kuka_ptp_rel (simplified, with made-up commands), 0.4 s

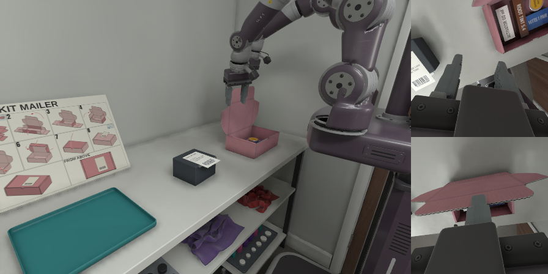R joints -5 13 26 81 -2 50 9, 515 -160 300, 17 -1 -98, -7 -100 0, 0. L joints -10 0 35 98 20 37 -40, 431 74 262, 15 -24 -96, -59 -80 11, 52. Torso joints 727. Base. Camera -2 849 423, 56 -76 -34, -80 -60 4

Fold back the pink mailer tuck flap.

R: PTP_REL {A1 -0.44, A2 -3.74, A3 2.08, A4 4.64, A5 -0.19, A6 -2.89, A7 0.64}
L: PTP_REL {A1 0.04, A2 0.28, A3 -0.08, A4 -0.28, A5 -0.04, A6 0.15, A7 0.02}
